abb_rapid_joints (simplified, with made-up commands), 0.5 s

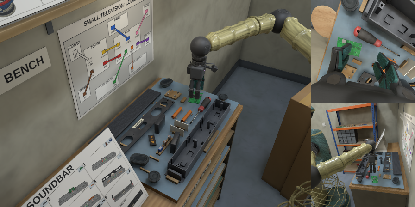R joints 104 69 77 115 95 89 -125, 648 -379 103, -1 1 -100, 17 99 0, 72. Torso joints 569. Base. Camera 631 727 897, 15 -77 -62, -98 -18 -1
MoveAbsJ [104.3,69.0,77.3,114.8,95.4,88.6,-125.2], v10, fine, tool0;
g_MoveTo 71.7;
Set_torso [569.4];
Set_base [0.0,0.0,0.0];

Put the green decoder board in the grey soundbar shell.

MoveAbsJ [103.8,70.9,75.9,111.2,94.3,87.5,-130.3], v100, fine, tool0;
Set_base [0.1,0.0,0.0];
